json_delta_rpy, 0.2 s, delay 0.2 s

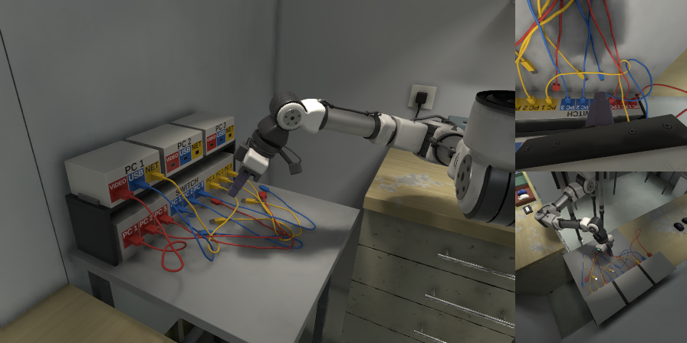R 722 1 127, 41 29 -87, -57 82 0, 0. Base. Camera 250 507 502, 56 -71 -43, -77 -63 3

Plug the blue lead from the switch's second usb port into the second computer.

{"arm": {"position": {"x": 15.2, "y": 10.9, "z": -31.7}, "rotation": {"roll": 0.0, "pitch": 0.2, "yaw": 0.1}}}
